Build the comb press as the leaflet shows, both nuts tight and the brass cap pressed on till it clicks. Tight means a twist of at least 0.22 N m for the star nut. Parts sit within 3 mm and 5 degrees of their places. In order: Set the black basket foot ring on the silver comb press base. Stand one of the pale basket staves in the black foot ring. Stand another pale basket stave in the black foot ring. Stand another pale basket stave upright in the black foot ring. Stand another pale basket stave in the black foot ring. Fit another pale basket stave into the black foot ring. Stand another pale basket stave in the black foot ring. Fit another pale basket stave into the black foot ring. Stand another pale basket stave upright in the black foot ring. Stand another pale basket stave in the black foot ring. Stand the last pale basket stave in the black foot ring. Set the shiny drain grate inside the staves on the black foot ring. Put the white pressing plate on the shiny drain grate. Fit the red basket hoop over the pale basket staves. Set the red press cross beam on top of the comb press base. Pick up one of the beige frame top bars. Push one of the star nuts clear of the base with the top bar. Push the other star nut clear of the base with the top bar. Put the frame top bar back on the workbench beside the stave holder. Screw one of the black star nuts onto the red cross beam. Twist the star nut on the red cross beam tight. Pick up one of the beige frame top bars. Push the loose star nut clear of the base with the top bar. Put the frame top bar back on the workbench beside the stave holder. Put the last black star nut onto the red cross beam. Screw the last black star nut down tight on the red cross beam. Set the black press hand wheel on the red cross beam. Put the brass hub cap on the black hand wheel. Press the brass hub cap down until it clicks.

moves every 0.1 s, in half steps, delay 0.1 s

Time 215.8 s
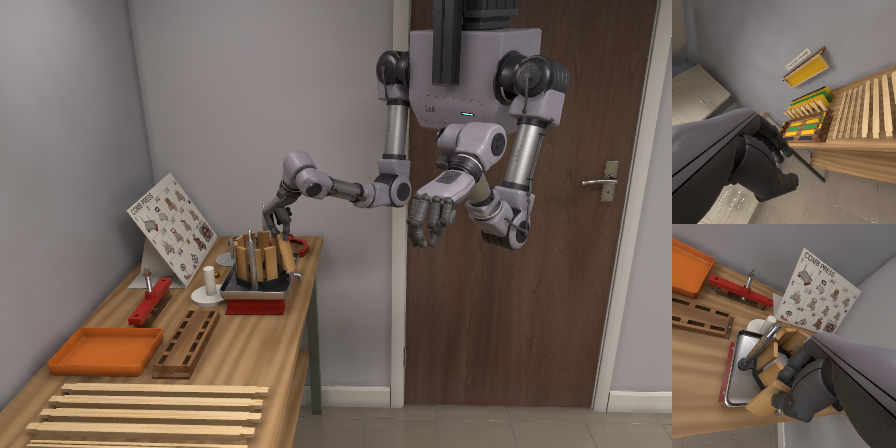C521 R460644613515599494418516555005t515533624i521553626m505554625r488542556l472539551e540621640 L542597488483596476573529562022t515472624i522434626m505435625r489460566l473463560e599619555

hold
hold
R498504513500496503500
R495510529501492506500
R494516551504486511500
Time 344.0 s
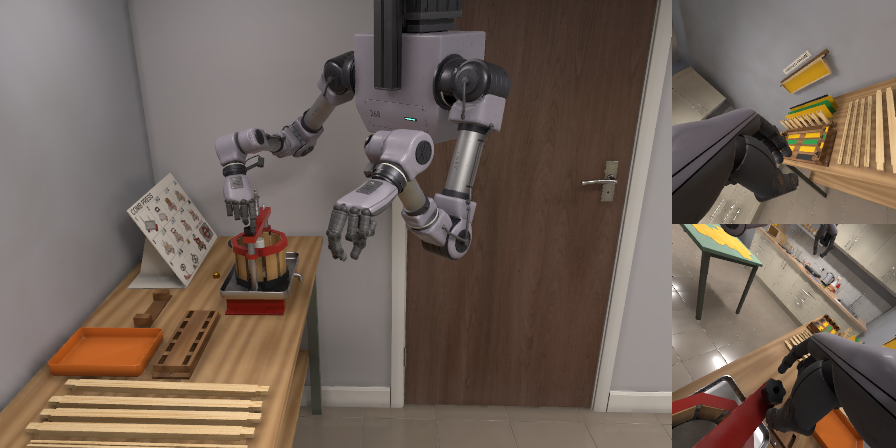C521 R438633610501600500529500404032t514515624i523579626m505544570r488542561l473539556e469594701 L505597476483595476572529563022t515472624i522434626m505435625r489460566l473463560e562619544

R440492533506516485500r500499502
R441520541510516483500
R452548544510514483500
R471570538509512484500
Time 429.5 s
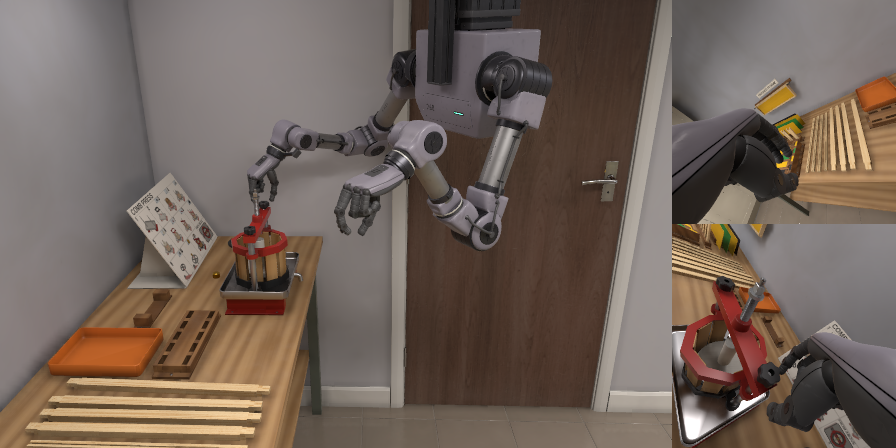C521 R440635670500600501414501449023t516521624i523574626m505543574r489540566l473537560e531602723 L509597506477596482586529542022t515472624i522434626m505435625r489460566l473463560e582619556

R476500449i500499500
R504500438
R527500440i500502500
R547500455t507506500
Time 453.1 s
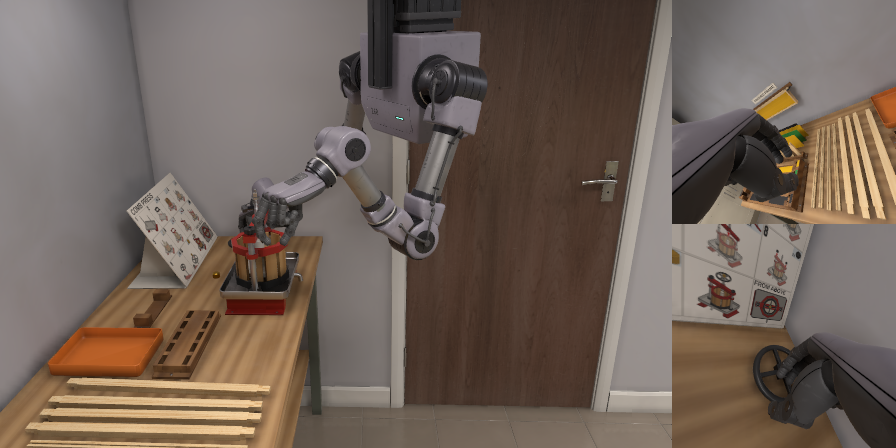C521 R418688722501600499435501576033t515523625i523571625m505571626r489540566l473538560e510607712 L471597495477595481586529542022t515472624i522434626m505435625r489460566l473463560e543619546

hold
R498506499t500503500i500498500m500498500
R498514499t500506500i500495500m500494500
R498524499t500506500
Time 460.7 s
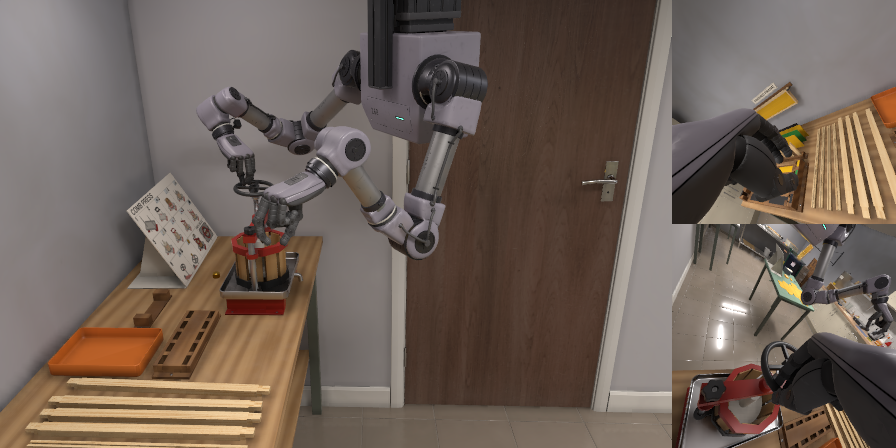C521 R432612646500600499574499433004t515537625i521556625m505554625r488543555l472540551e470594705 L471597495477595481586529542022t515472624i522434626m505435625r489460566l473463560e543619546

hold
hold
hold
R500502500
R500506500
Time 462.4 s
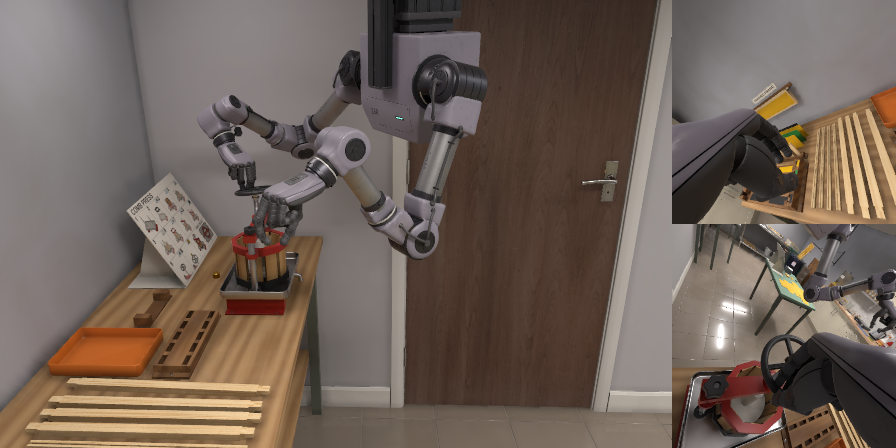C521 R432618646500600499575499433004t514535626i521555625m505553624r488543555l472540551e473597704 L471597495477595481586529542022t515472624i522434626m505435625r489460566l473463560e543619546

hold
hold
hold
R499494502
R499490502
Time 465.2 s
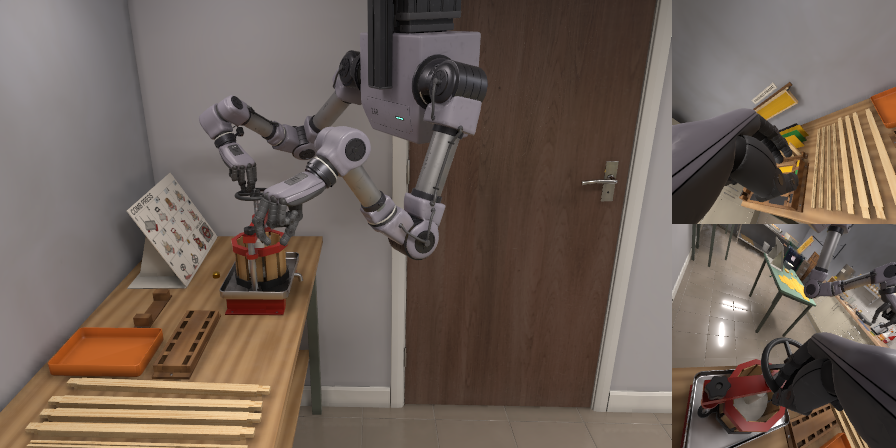C521 R432619647499600501573501431004t514536626i521555625m505554624r488543555l472540551e474598703 L471597495477595481586529542022t515472624i522434626m505435625r489460566l473463560e543619546

R502500504491500498500i500501500m500501500
R500500503
Rt500500499i500501499m500500499
Rt500499500m500501500
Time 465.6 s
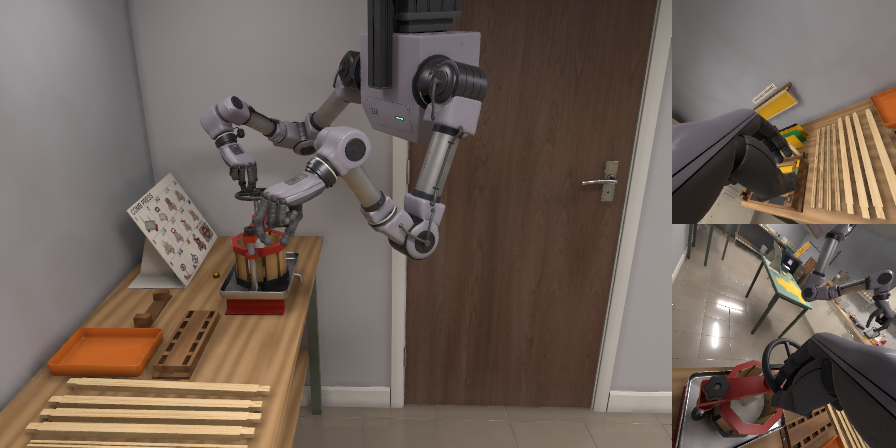C521 R433619647500600496573498431008t514534626i521558626m505556625r488543555l472540551e474596708 L471597495477595481586529542022t515472624i522434626m505435625r489460566l473463560e543619546

Rt500495500i500504500m500504500r500500501
R500498500t500492499i501508500m500510500r500498505l500499504
R500492500496502502500t501492499i501511500m500512500r500499505l501497505
R500484500493506502500t501494499m500514501r500499505l501498506
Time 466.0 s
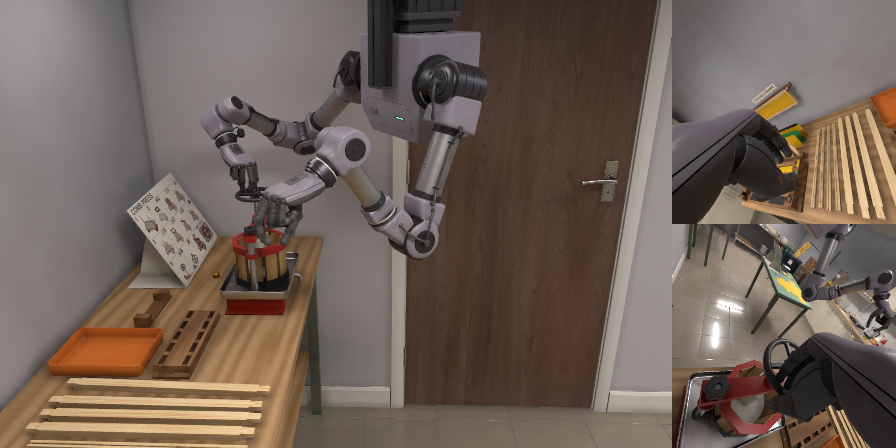C521 R433619647499600496573498431019t514528625i522564625m505560624r488542558l472539553e474596708 L471597495477595481586529542022t515472624i522434626m505435625r489460566l473463560e543619546

R503476502492506504500i500504500m500513501r500499505l500499504
R502470501490506503500t500499500m500503500r500499505l500500503
R500480500493504502500m500497500r500499504l500500502
R500494500
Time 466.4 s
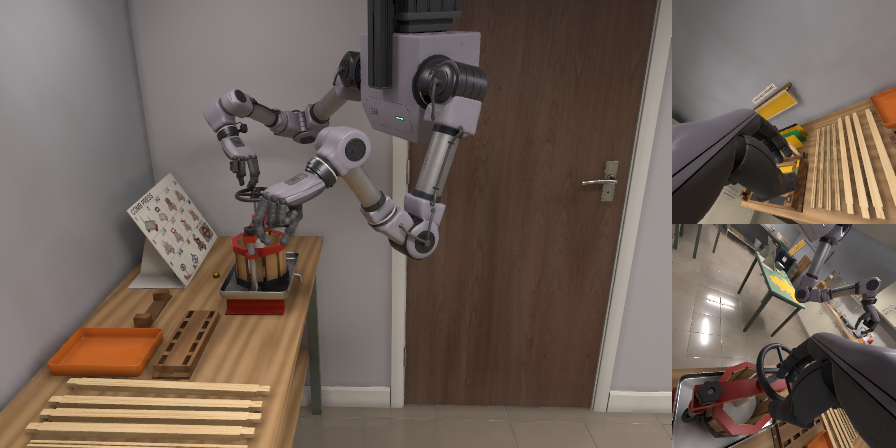C521 R433613647497599490570495428032t515524624i523570625m505573625r489541565l473538558e474588716 L471597495477596481586529542022t515472624i522434626m505435625r489460566l473463560e543619546

R500500500l500500501
hold
hold
hold
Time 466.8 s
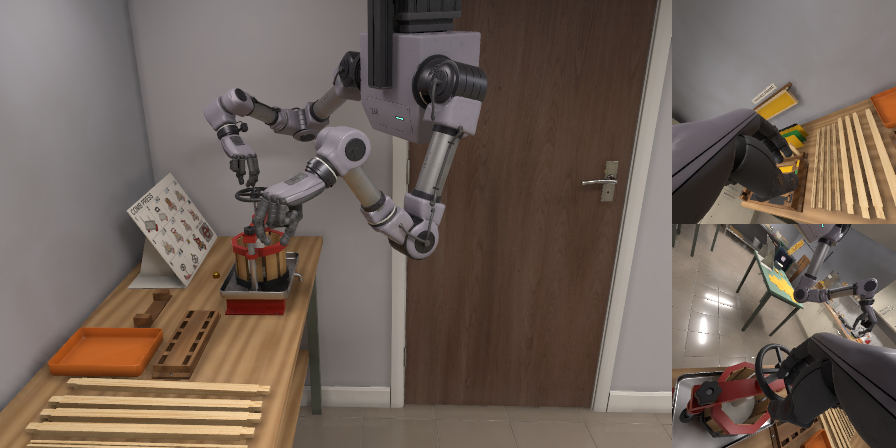C521 R433613647496599490569495428031t515524625i523570625m505570625r489540566l473538559e474586717 L471597495477595481586529542022t515472624i522434626m505435625r489460566l473463560e543619546

R488496509498508499500t500496500i500504500m500503500
R471494518500516497500t500493500i501507500m500507500
R450498533502526497500t500493500i501507500m500507500
R437510537502536497500
R435536536502542497500
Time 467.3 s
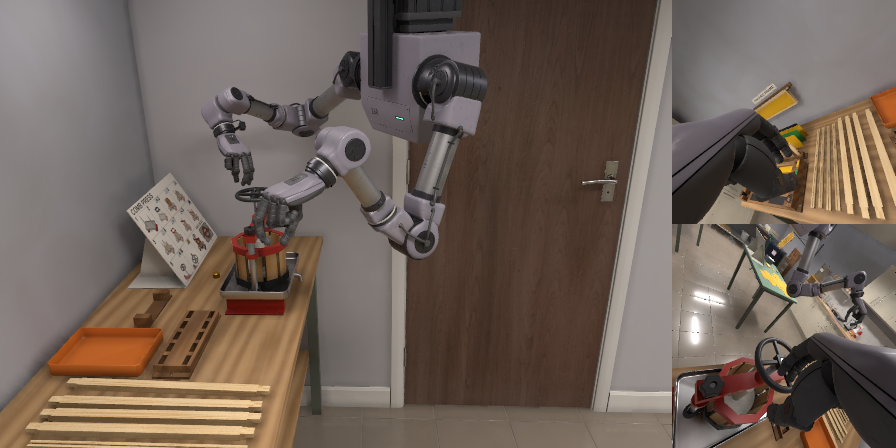C521 R427613651497599490561494421042t515518625i523576625m505575625r489540566l473538559e473582720 L471597495477595481586529542022t515472624i522434626m505435625r489460566l473463560e543619546

R443562529502544497500
R454584521502542497500
R466596515504540498500
R474602508503540500500
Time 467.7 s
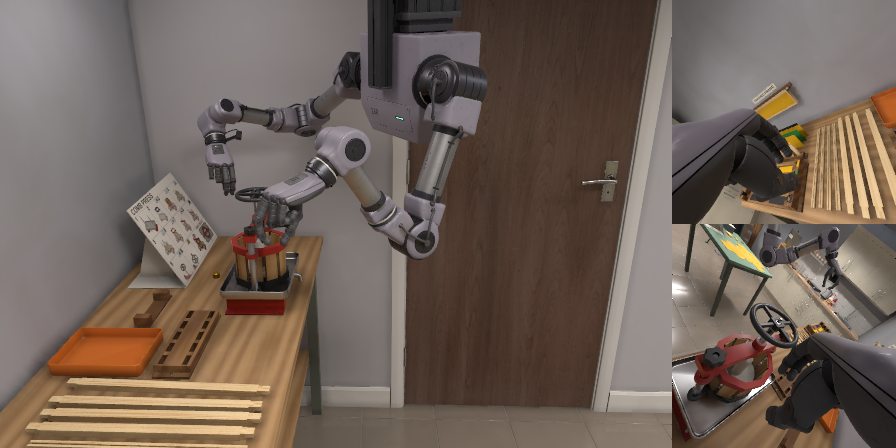C521 R415624657498600492534494406046t515517625i523577625m505577625r489540566l473538559e476584720 L471597495477595481586529542022t515472624i522434626m505435625r489460566l473463560e543619546

R475604506502540501500
R475604506500540503500
R478604506500540503500
R477604508502540501500
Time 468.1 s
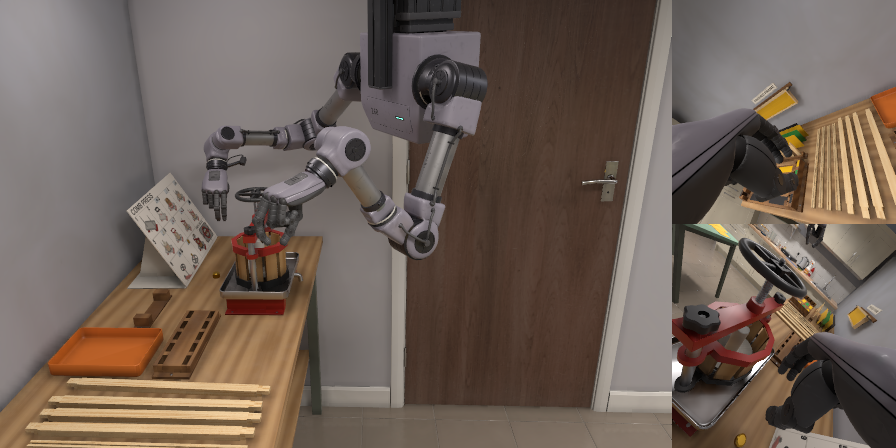C521 R410643659497600494510495401046t515517625i523577625m505577625r489540566l473538559e482595715 L471597495477595481586529542022t515472624i522434626m505435625r489460566l473463560e543619546

R474604511502540501500
R473600510502540501500
R474604511503540500500
R474602511503538500500
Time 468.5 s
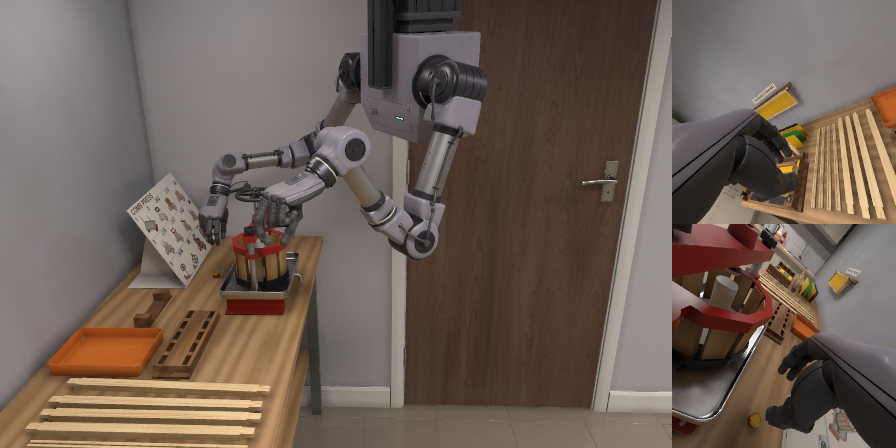C521 R405664661496600496481495402046t515517625i523577625m505577625r489540566l473538559e486604706 L471597495477595481586529542022t515472624i522434626m505435625r489460566l473463560e543619546

R476594509503536500500
R482572507502528501500
R489548502502518501500
R494524501
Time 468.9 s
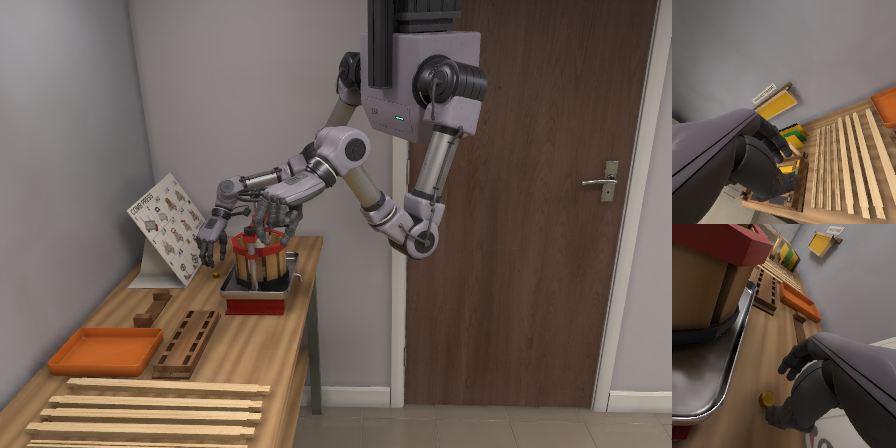C521 R399685664496600498454496411046t515517625i523577625m505577625r489540566l473538559e485610695 L471597495477595481586529542022t515472624i522434626m505435625r489460566l473463560e543619546

hold
hold
hold
R500508500t500505500i500497500m500497500
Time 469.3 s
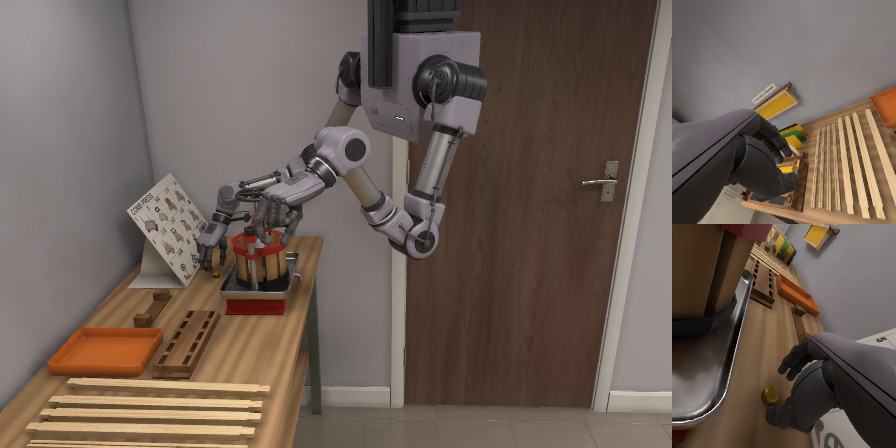C521 R398688664496600499451497413046t515517625i523577625m505577625r489540566l473538559e485611693 L471597495477595481586529542022t515472624i522434626m505435625r489460566l473463560e543619546

R498516499t500509500i499493500m500493500
R498524499501500498500t500511500i499490500m500490500
R498528499t500511500i499489500m500489500
R498526499500500497500t500504500i500495500m500495500
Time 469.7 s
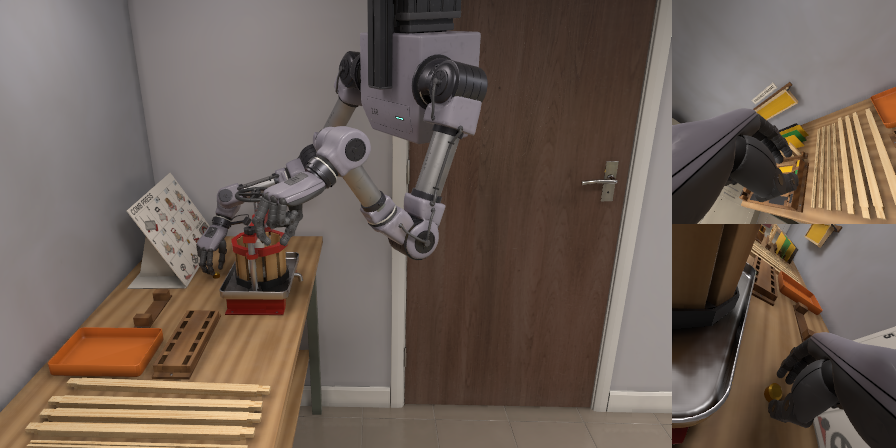C521 R398691664496600499451497413031t515525625i523571625m505571625r489540566l473538559e483611690 L471597495477595481586529542022t515472624i522434626m505435625r489460566l473463560e543619546

R498520499t500504500i500495500m500495500
R498510499501500498500t500504498i500498499m500498499
Rt501513496i500494498m500495498r500500498l500500498
Rt502519493i499491497m500492496r500500497
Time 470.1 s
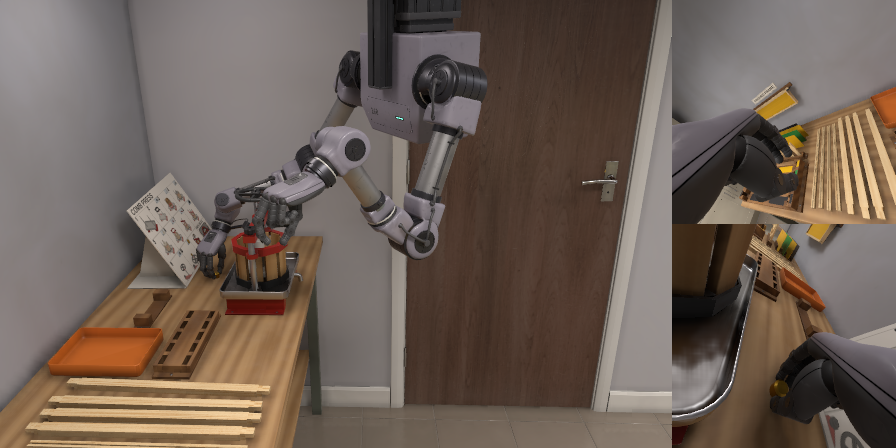C521 R398696664498600499451499413019t515530624i522564625m505563625r489540566l473538559e480611687 L471597495477595481586529542022t515472624i522434626m505435625r489460566l473463560e543619546

R500500500t502519494l500500497
Rt502519494i499490497m500491497r500500497
Ri499489497r500500497l500500498
Rl500500498
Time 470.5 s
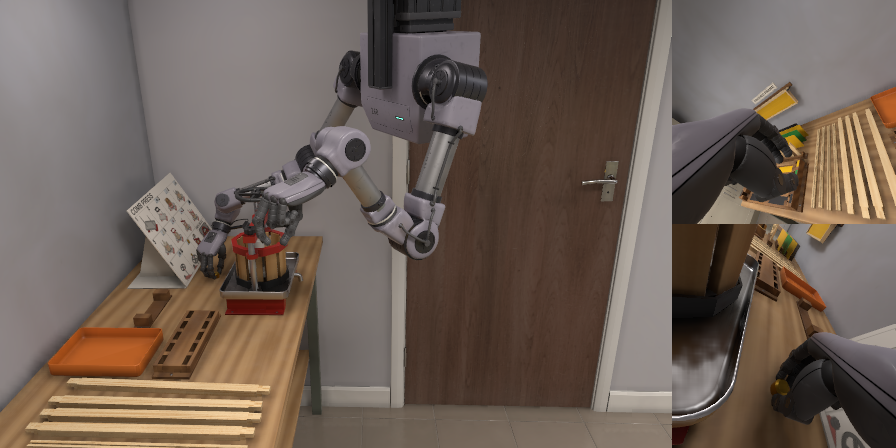C521 R398696664498600499451499413016t515533623i522564625m505563624r489540562l473538556e480611687 L471597495477596481586529542022t515472624i522434626m505435625r489460566l473463560e543619546

Rt502517494r500500497l500500498
Rt502516495i499490497m500492497l500501498
Rt502515495i499491497m500493497r500501497l500501498
R500498500t502514496i499492498l500501498
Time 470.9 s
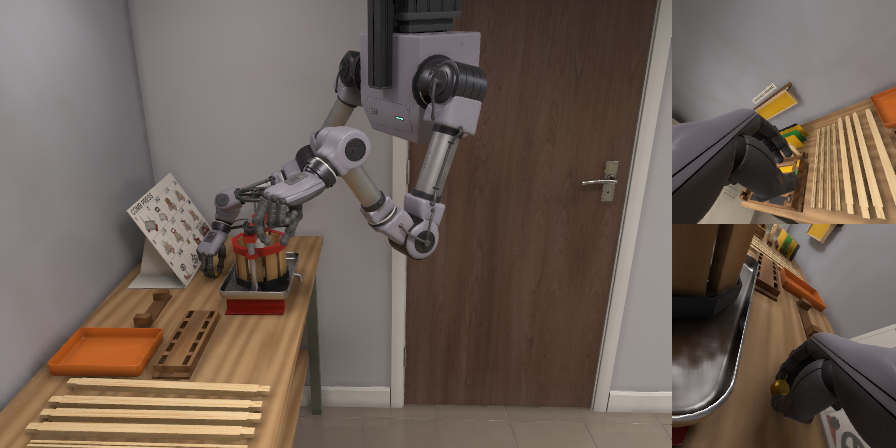C521 R398696664498600499451499413016t515532624i522564625m505562625r489540559l473538554e480611687 L471597495477595481586529542022t515472624i522434626m505435625r489460566l473463560e543619546

R499490502t502513496m500494498r500501498l500501498
R500476500r500501498
R501454496499496502500t502513496r500501499l500501499
R506432489499490502500t502512497i499493498r500501499
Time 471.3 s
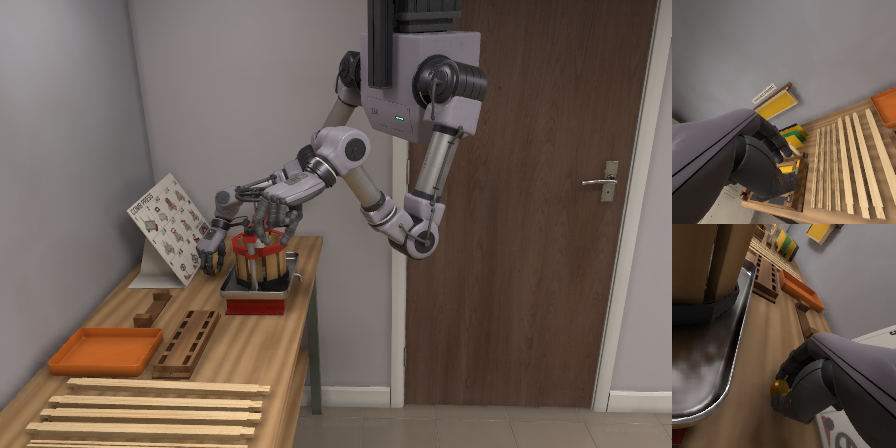C521 R398692664498600499451498413016t515532624i522564625m505562625r488542556l472539552e481611688 L471597495477595481586529542022t515472624i522434626m505435625r489460566l473463560e543619546

R510414483497482500500t502511497m500495498
R517404478497476500500
R521398476497474500500
R524396475496474499500t501511497
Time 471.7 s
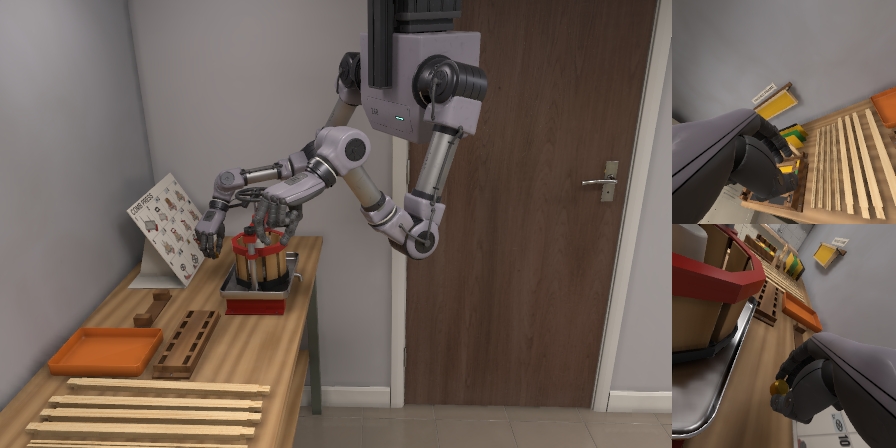C521 R401674660496600498464497407017t515532624i522564625m505562625r488543556l472540551e486609698 L471597495477596481586529542022t515472624i522434626m505435625r489460566l473463560e543619546

R525394474497472498500i500494498m500496498
R525394474497472498500t501510497
R523394472496472499500
R522396474497474500500
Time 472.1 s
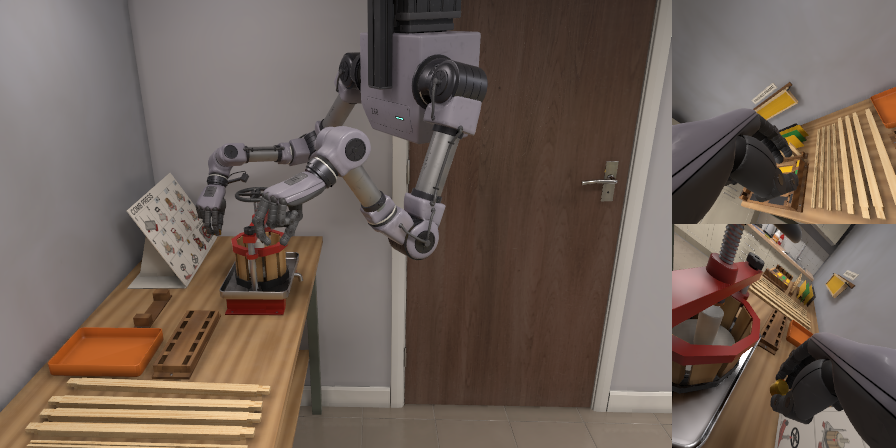C521 R406651654497600496482495402017t515531624i522564625m505562625r488543556l472540551e485603707 L471597495477596481586529542022t515472624i522434626m505435625r489460566l473463560e543619546

R522396471497476500500t501512496i499493498m500495498
R523394470499474502500t501513496
R527398470499474502500t501514496i499492498m500494498
R536400469499474502500i499491498m500493498
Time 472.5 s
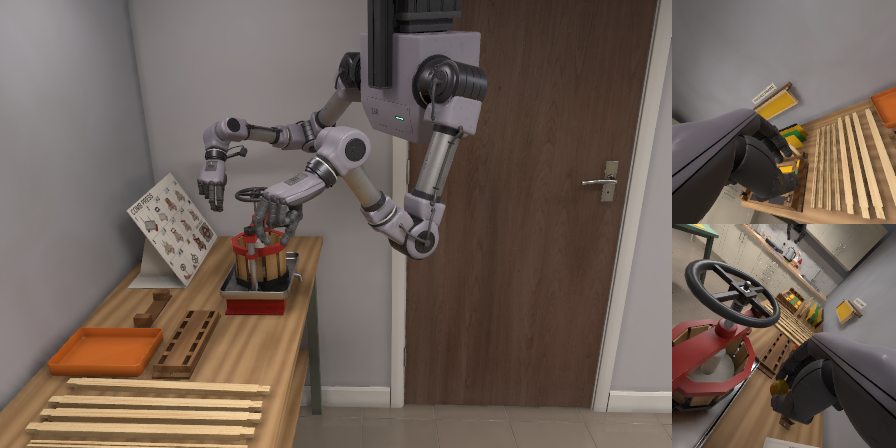C521 R410632649497600494498494400016t515532624i522564625m505562624r488543556l472540551e480595713 L471597495477596481586529542022t515472624i522434626m505435625r489460566l473463560e543619546

R549410469499472502500t502514496
R561420469500470503500
R576438469503466500500
R587460471502464497500t501512497i500493498m500495498
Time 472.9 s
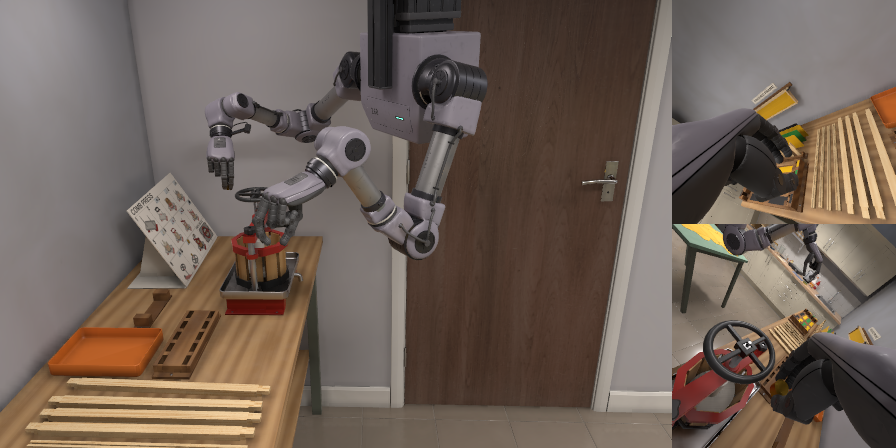C521 R422611642495600495522496403016t515531624i522563625m505562625r488543556l472540551e476588717 L471597495477596481586529542022t515472624i522434626m505435625r489460566l473463560e543619546

R582490474502468497500t501511497i500494498m500496498
R573508480502474497500t501510497
R547518488501482496500i500495498
R522516494
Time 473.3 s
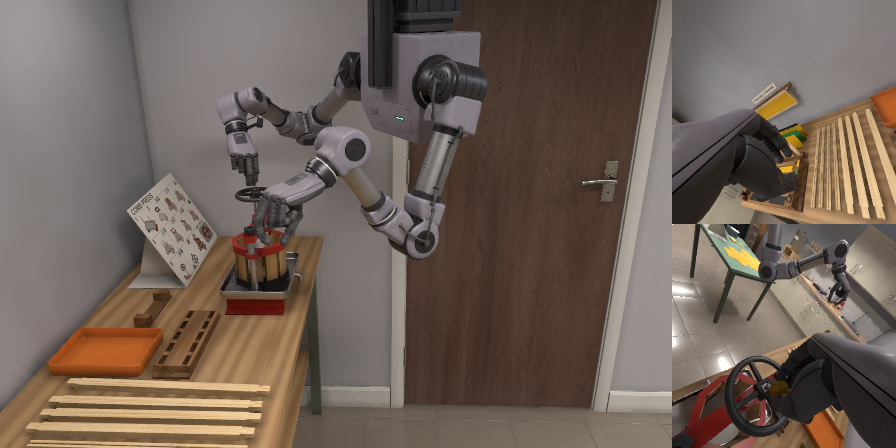C521 R439610637498600496542497409017t515531624i522563625m505562625r488543556l472540551e477590716 L471597495477596481586529542022t515472624i522434626m505435625r489460566l473463560e543619546

R507510498i500494498
Rt502512497i499493498m500495498
Rt502513496
hold
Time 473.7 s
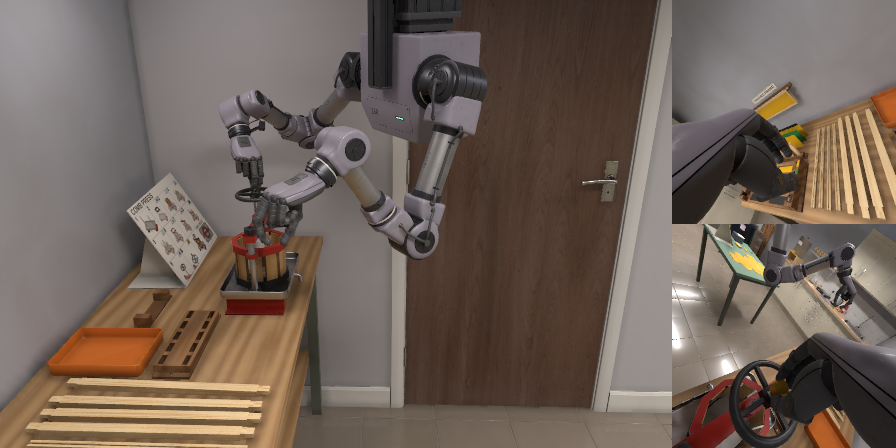C521 R440612636499600496544497410017t515531624i522563625m505562625r488543556l472540551e478592715 L471597495477595481586529542022t515472624i522434626m505435625r489460566l473463560e543619546

hold
R499502502m500494498
R498504503
R498508503
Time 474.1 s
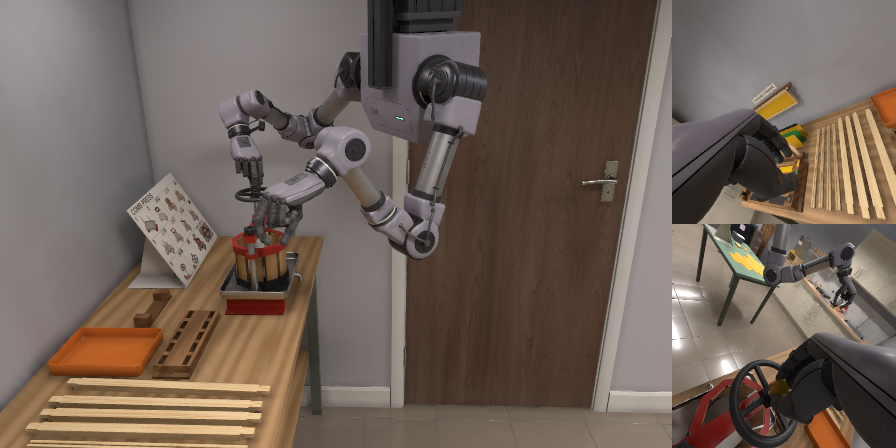C521 R440612637499600496544497410016t515532624i522563625m505562625r488543556l472540551e478592715 L471597495477595481586529542022t515472624i522434626m505435625r489460566l473463560e543619546

R499510502
R500512500499500502500
R500512500
R500510500
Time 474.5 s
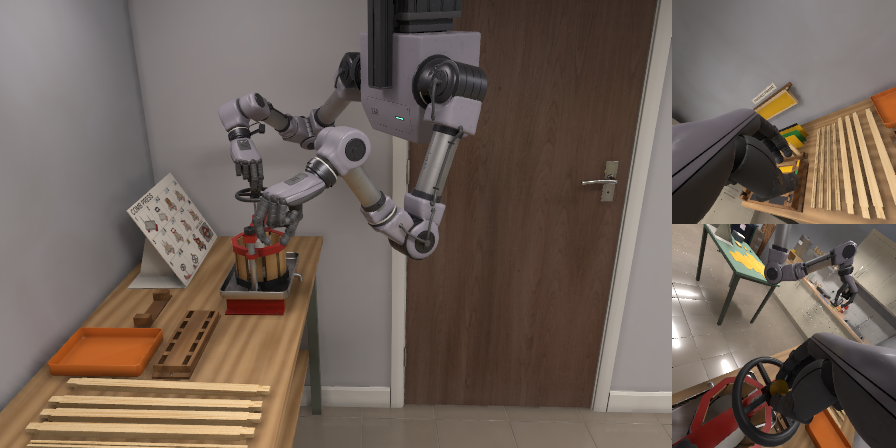C521 R440614637499600496544497410016t515532624i522564625m505562625r488543556l472540551e479593715 L471597495477595481586529542022t515472624i522434626m505435625r489460566l473463560e543619546

R500508500
R500500500
R500498500
hold
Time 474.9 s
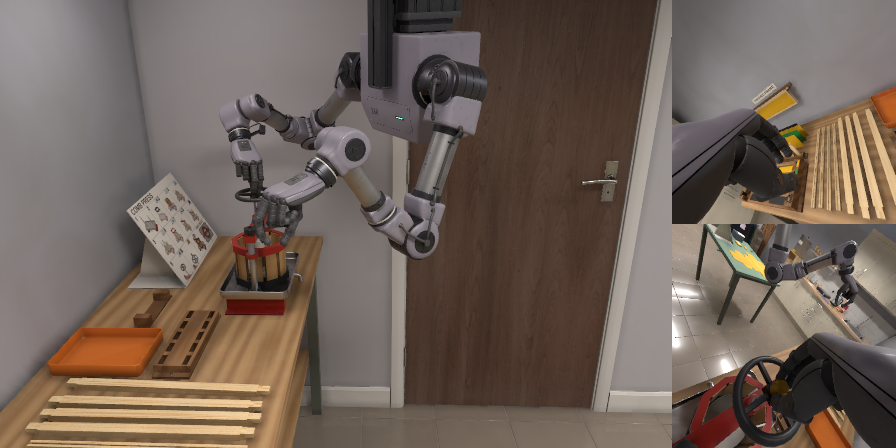C521 R440614637498600495544497410016t515532624i522564625m505562625r488543556l472540551e480593715 L471597495477595481586529542022t515472624i522434626m505435625r489460566l473463560e543619546

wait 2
Rt500512497i499492498
Rt500507499i500495499m500496499
Rt500501500i500499500m500499500
Rt501500500i500501500m500501500
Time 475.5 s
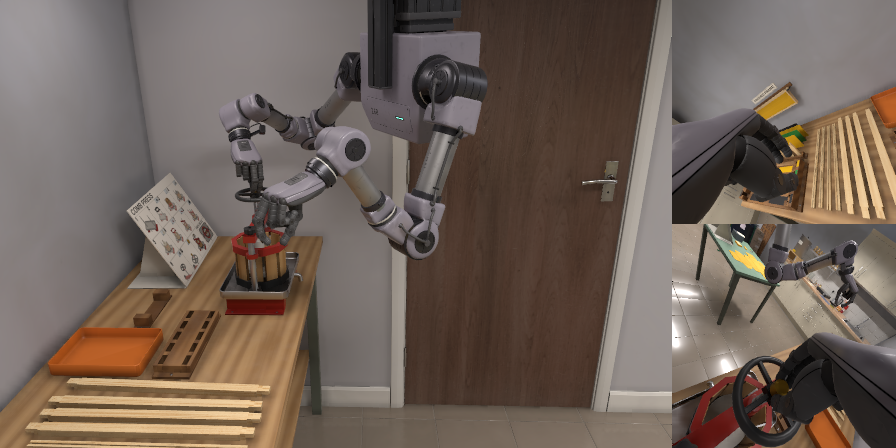C521 R440614637498600495544497410017t515531624i522564625m505562625r488543556l472540551e480593715 L471597495477595481586529542022t515472624i522434626m505435625r489460566l473463560e543619546

Rt501500500
Rt500499500i500501500m500501500
Ri500501500m500501500
Rt500496499i500504499m500504499
Rt500494500i501506500m500507500r500498504l500499503
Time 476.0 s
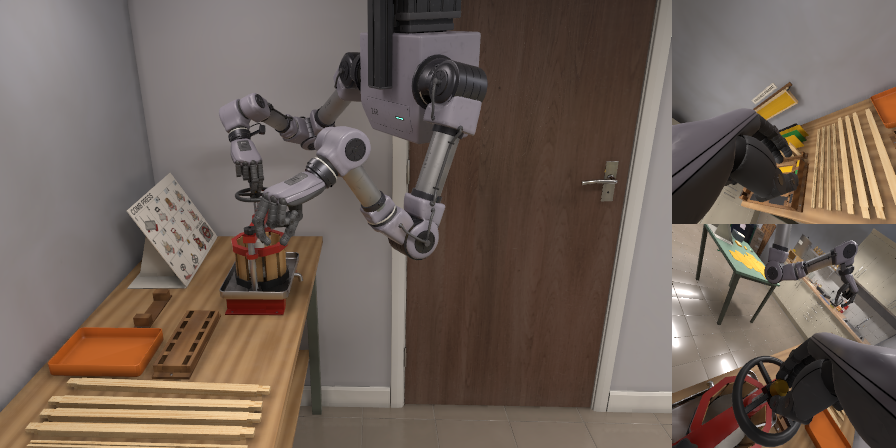C521 R440614637498600495544497410020t515530624i522566625m505564625r488543556l472540551e480593715 L471597495477595481586529542022t515472624i522434626m505435625r489460566l473463560e543619546

Ri500504500r500497506l501498505
Rm500503500r500497507l501498506
R500498500r500499506l500499505
R500490500
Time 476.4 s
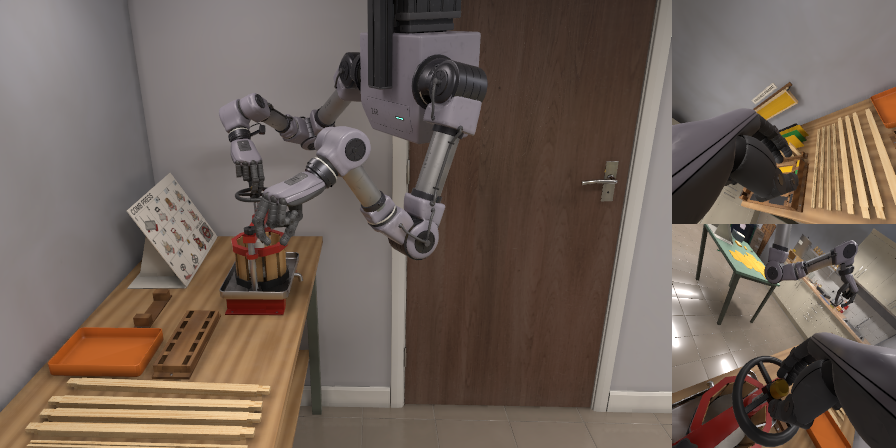C521 R440614637498600495544497410032t515524624i523571625m505571625r489540561l473538556e480593715 L471597495477595481586529542022t515472624i522434626m505435625r489460566l473463560e543619546

R500480500r500501503l500500502
R499476502
R494480505503500500500
R485486514
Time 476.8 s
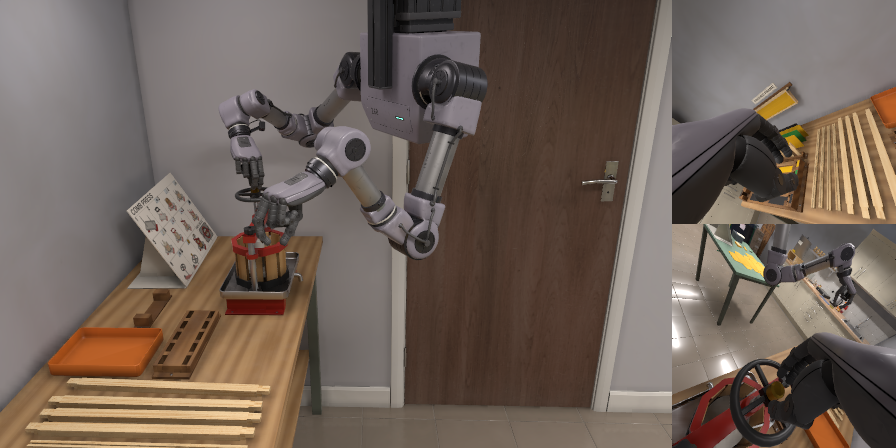C521 R440611637498600495544497410032t515524624i523571625m505570625r489540566l473538559e478591716 L471597495477595481586529542022t515472624i522434626m505435625r489460566l473463560e543619546

R480494517503498500500
R481498516
R488502509
hold
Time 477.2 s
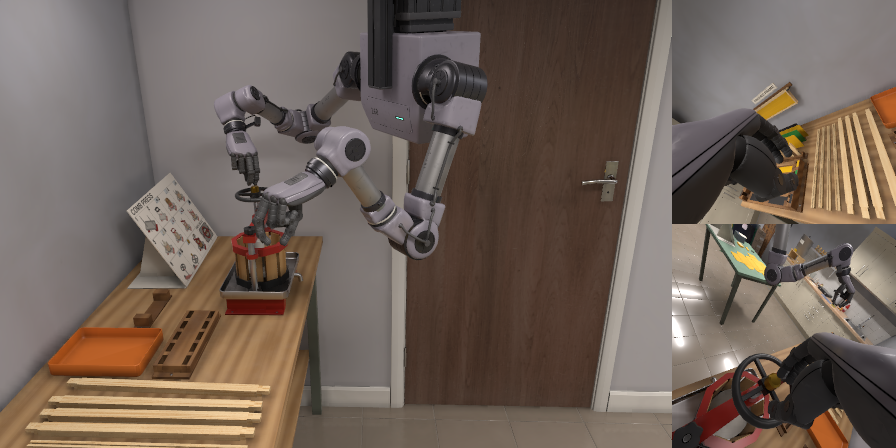C521 R436609640498600497545498411032t515524624i523571625m505570625r489540566l473538559e476588717 L471597495477595481586529542022t515472624i522434626m505435625r489460566l473463560e543619546

hold
hold
hold
R500506500
R500510500
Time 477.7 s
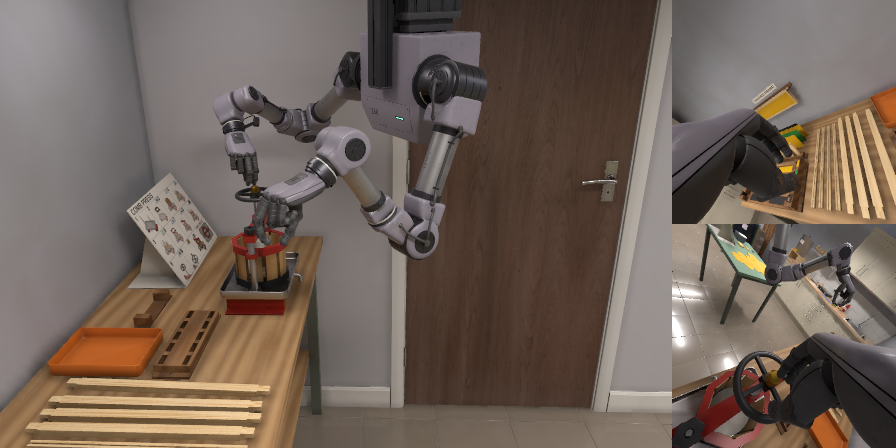C521 R436610640498600497545498410032t515524624i523571625m505570625r489540566l473538559e476588717 L471597495477595481586529542022t515472624i522434626m505435625r489460566l473463560e543619546

R500512500
R500514500
R502518501
R500522503
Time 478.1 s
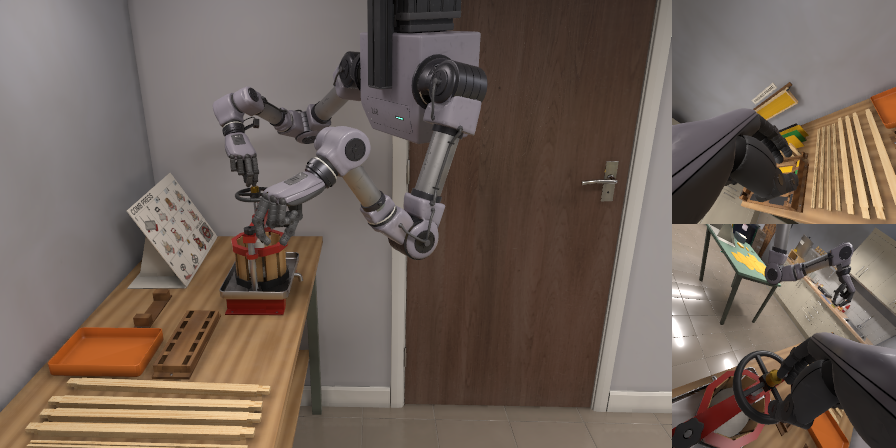C521 R436611640499600497545498411032t515524624i523570625m505570625r489540566l473538559e476589717 L470597495477595481586529542022t515472624i522434626m505435625r489460566l473463560e543619546

R499524504
R499530504504502501500i500502502
R500500503502502501500
R500500503503500502500
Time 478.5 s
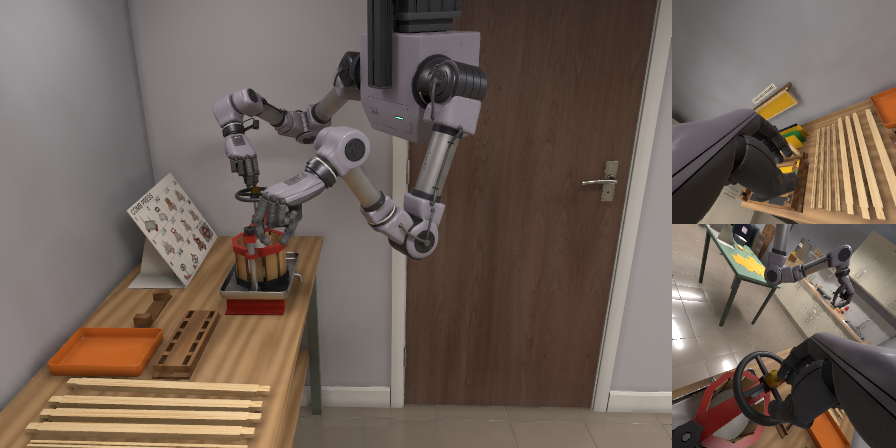C521 R436611640500600496545496411031t515524624i523569624m505570625r489540566l473538559e476589717 L470597495477595481586529542022t515472624i522434626m505435625r489460566l473463560e544619546

Ri500502502
Ri500501501
R499504502i500502500
hold
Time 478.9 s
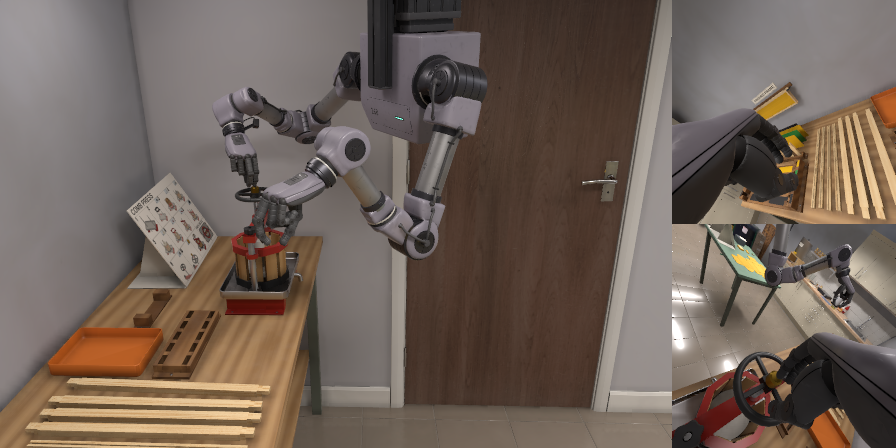C521 R436611640500600497545497411031t515524624i522569626m505570625r489540566l473538559e476588717 L471597495477595481586529542022t515472624i522434626m505435625r489460566l473463560e543619546

R499500502503502502500t500497500i500504500m500503501
R499490502t500494500i501509500m500506500
R506474499500500500500t500491500i501513500m500509500
R518454499500498497500t500489500i501511500m500510500
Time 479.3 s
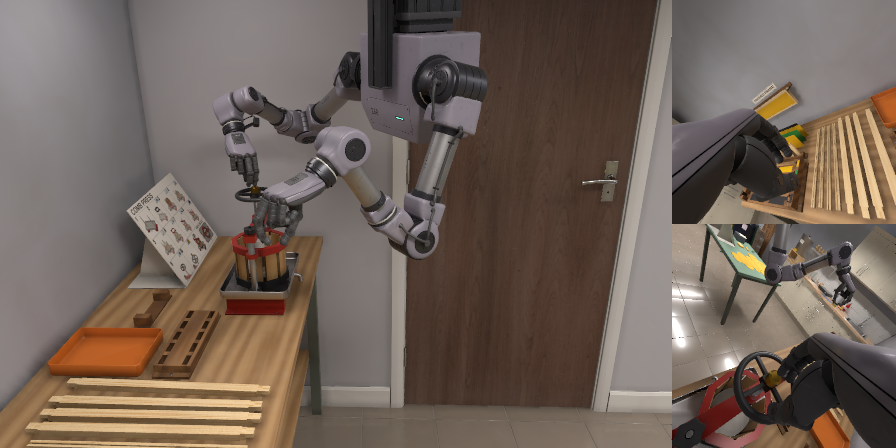C521 R436609640499600498544498410041t515520624i523576626m505575625r489540566l473538559e476588717 L471597495477596481586529542022t515472624i522434626m505435625r489460566l473463560e543619546

R536444499499496494500t500488500i501509500m500511500
R555440497498494489500t500489500i501507500m500510500
R568440496498494486500t500493500
R572440497498496486500
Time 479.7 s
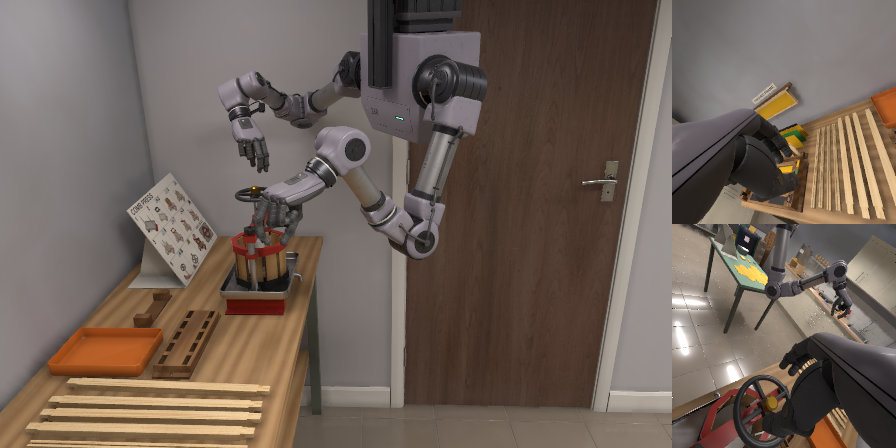C521 R445598640504600497547496412067t515506625i524588626m505588625r489540566l473538559e473577723 L471597495477595481586529542022t515472624i522434626m505435625r489460566l473463560e543619546

R562450497500496487500
R547464498500498490500
R528480496499498492500
R512492501
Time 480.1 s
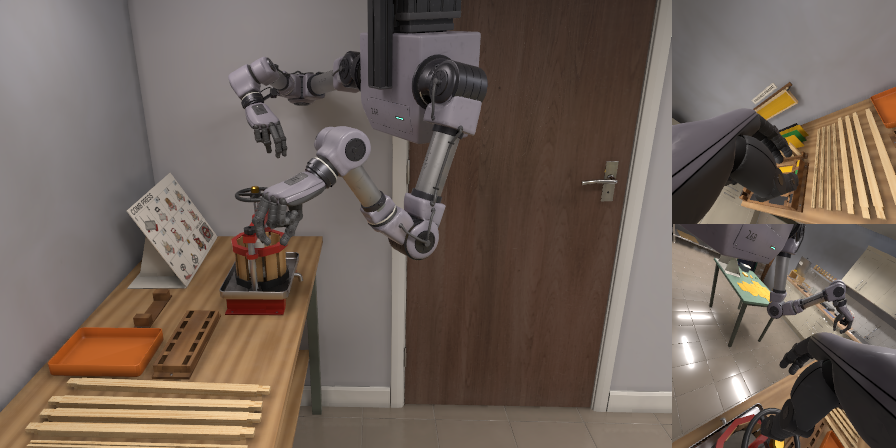C521 R457588639511599498549492413070t515504624i524589626m505589625r489540566l473538559e472559731 L471597495477595481586529542022t515472624i522434626m505435625r489460566l473463560e543619546

hold
hold
hold
hold
